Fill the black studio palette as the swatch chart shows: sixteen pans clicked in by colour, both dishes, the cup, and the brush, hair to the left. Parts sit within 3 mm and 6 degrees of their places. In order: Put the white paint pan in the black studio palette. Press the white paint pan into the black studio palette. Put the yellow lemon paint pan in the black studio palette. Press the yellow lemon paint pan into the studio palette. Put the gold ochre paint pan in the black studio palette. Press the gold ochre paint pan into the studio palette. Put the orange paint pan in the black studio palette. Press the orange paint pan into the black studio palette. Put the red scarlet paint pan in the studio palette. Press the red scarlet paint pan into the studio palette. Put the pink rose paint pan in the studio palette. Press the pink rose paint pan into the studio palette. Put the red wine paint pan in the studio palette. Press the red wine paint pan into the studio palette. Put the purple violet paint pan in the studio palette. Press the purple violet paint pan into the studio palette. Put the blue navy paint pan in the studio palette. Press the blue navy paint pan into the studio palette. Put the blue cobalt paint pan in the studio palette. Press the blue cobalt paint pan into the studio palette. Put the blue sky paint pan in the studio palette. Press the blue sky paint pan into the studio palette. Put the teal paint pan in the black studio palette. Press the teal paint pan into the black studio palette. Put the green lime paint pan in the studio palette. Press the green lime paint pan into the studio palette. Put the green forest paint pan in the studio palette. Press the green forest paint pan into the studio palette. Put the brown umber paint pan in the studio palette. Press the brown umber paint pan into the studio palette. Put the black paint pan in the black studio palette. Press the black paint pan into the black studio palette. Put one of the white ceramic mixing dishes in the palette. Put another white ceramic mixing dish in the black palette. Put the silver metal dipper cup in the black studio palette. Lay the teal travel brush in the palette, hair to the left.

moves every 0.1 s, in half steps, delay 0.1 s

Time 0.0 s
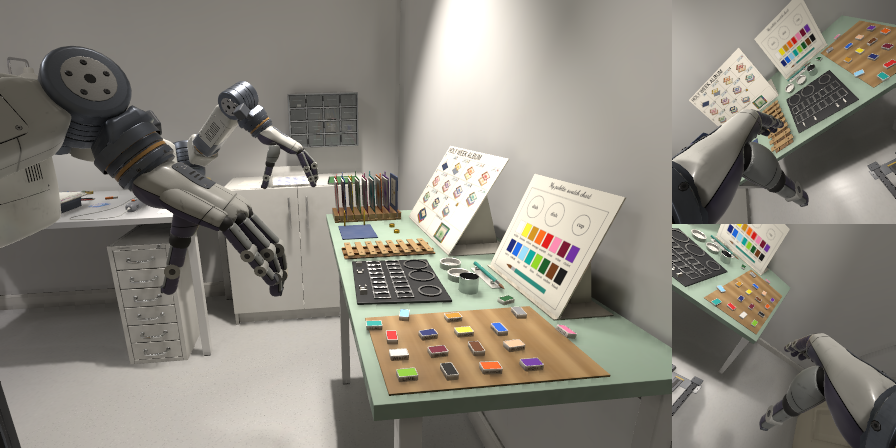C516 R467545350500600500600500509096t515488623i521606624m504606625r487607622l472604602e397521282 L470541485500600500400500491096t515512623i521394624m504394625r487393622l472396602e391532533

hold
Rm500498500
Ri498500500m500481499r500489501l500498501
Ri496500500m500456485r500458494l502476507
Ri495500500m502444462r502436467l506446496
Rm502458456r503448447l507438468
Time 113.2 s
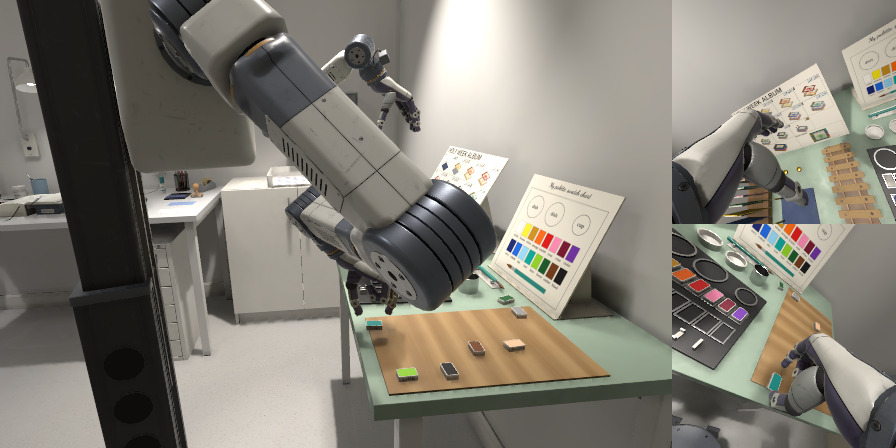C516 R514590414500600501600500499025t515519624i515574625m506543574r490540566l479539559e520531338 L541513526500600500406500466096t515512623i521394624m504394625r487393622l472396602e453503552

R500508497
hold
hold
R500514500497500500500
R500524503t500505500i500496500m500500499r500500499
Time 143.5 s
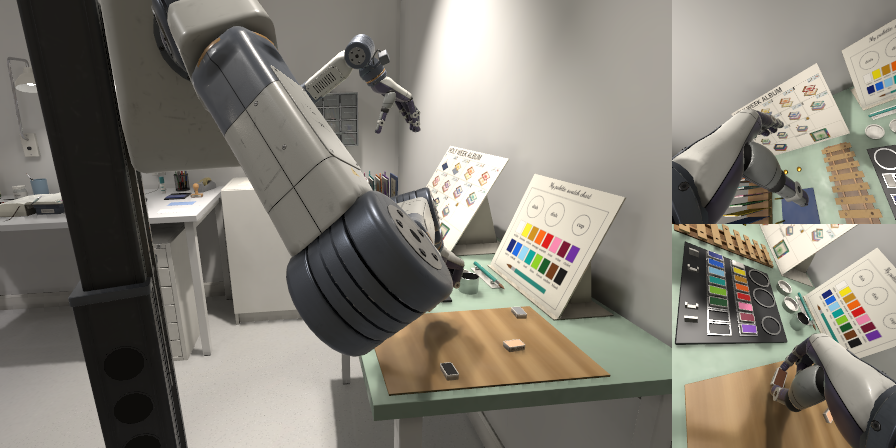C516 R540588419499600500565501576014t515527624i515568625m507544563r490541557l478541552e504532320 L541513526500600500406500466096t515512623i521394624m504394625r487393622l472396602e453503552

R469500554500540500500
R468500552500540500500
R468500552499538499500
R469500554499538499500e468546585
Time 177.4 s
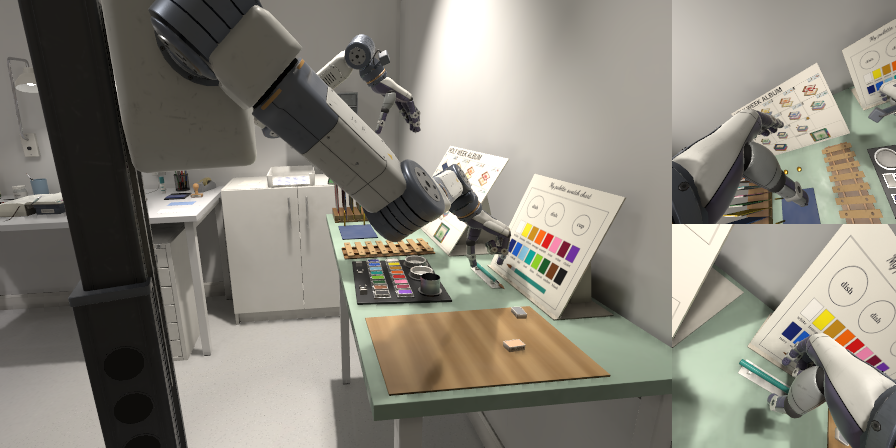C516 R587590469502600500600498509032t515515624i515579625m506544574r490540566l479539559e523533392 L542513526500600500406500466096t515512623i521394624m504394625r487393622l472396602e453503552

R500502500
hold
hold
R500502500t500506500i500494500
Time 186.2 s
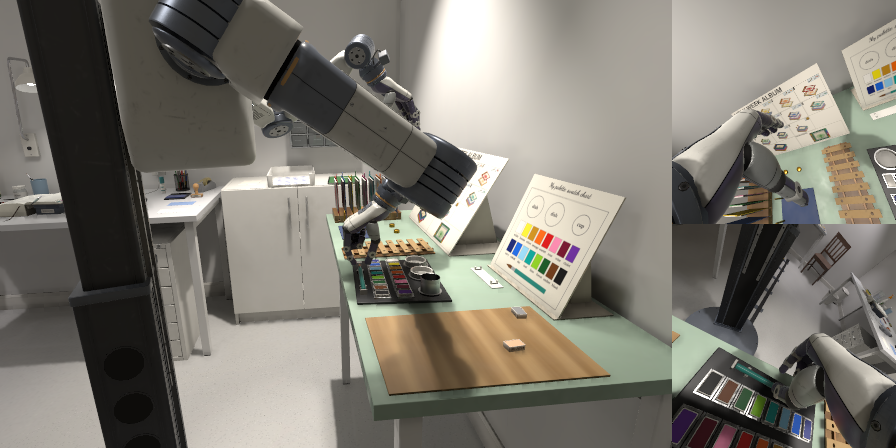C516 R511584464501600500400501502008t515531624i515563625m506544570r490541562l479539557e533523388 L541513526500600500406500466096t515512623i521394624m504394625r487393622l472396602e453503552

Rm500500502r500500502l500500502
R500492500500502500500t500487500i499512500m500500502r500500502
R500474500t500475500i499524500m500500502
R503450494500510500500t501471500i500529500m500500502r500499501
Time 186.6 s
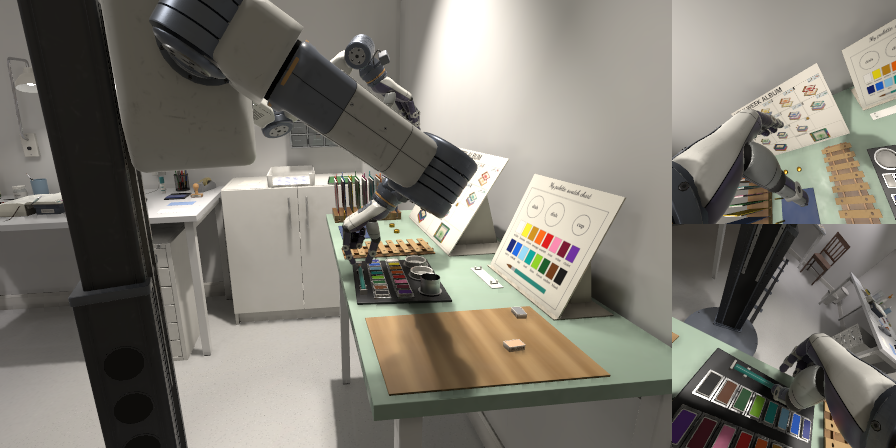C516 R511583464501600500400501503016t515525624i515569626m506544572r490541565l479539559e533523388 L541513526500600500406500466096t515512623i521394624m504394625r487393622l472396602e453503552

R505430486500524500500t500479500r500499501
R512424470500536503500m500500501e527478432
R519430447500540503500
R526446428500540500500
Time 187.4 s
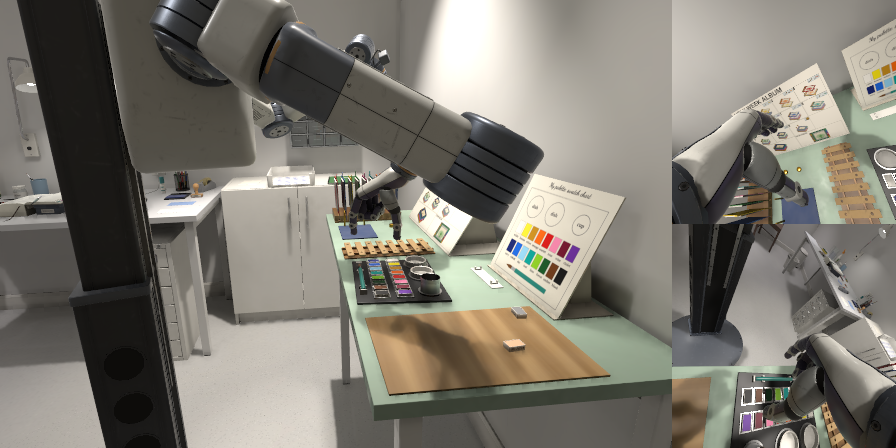C516 R519560442500600500412500548055t515499624i515594625m506544574r490540566l479539559e538516356 L541513526500600500406500466096t515512623i521394624m504394625r487393622l472396602e453504552

R531476411499540501500
R531476411500538500500e466460387
R528476414500536500500
R524478427500532500500
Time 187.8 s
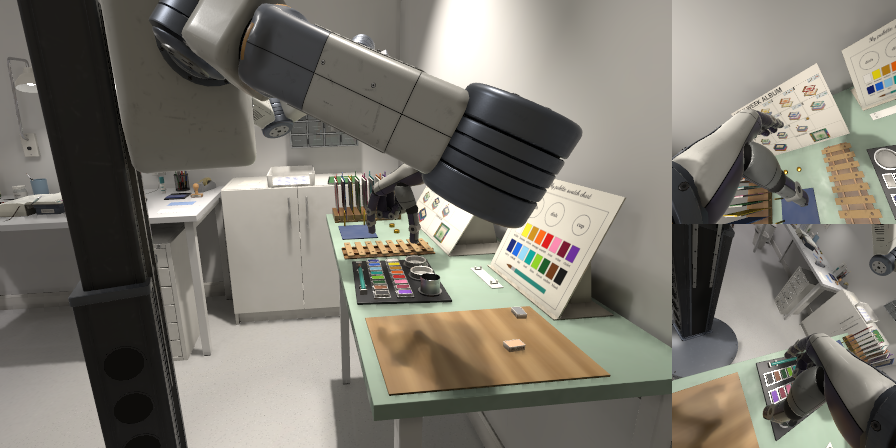C516 R525555423500600500430500571055t515499624i515594625m506544574r490540566l479539559e532510332 L542513526500600500406500466096t515512623i521394624m504394625r487393622l472396602e453503552

R518484446499526501500
R511490464499516501500
R505496486500506500500
hold
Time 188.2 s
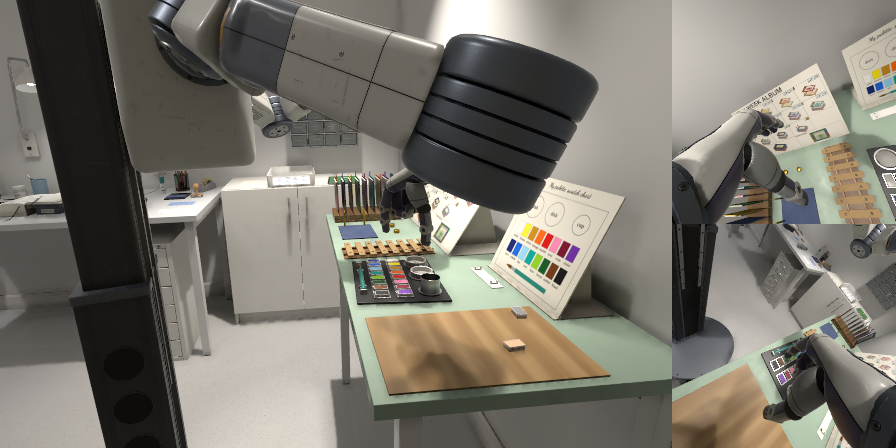C516 R528552413500600500442500582055t515499624i515594625m506544574r490540566l479539559e525503317 L541513526500600500406500466096t515512623i521394624m504394625r487393622l472396602e453503552

hold
hold
hold
hold
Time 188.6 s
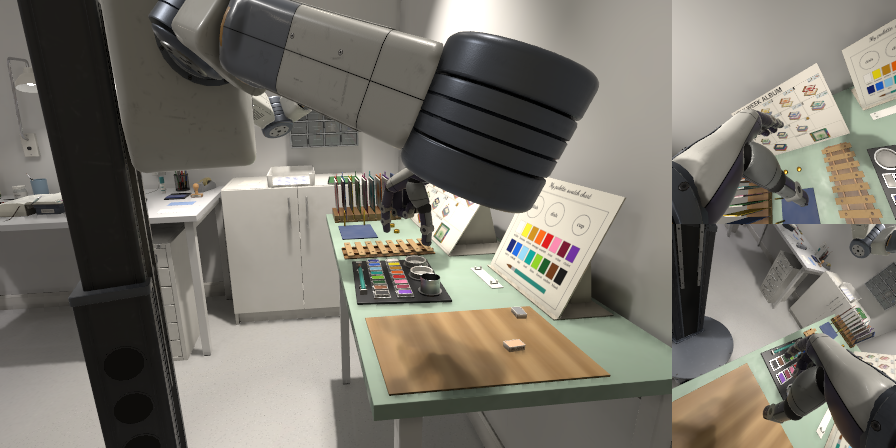C516 R528552413500600500442500582055t515499624i515594625m506544574r490540566l479539559e525503317 L541513526500600500406500466096t515512623i521394624m504394625r487393622l472396602e453503552

hold
hold
hold
hold
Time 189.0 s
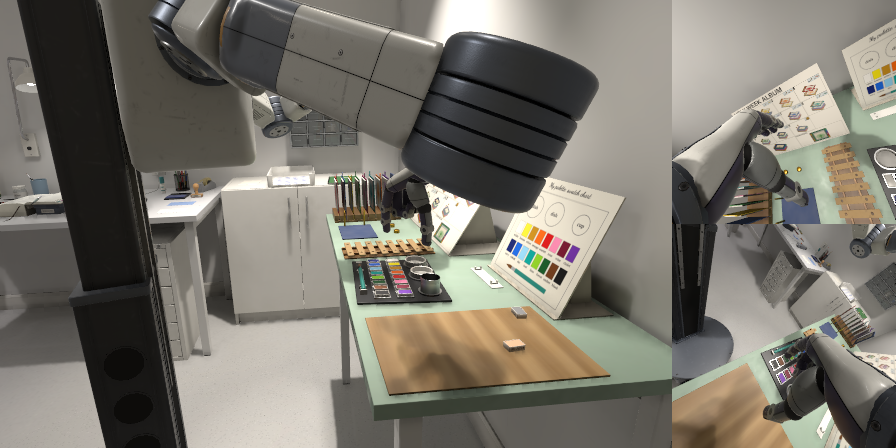C516 R528552413500600500442500582055t515499624i515594625m506544574r490540566l479539559e525503317 L541513526500600500406500466096t515512623i521394624m504394625r487393622l472396602e453503552

hold
hold
hold
hold
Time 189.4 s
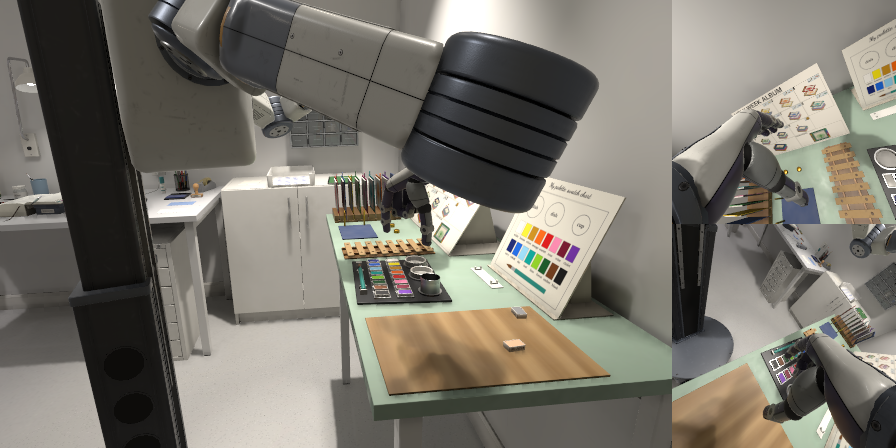C516 R528552413500600500442500582055t515499624i515594625m506544574r490540566l479539559e525503317 L541513526500600500406500466096t515512623i521394624m504394625r487393622l472396602e453503552

done
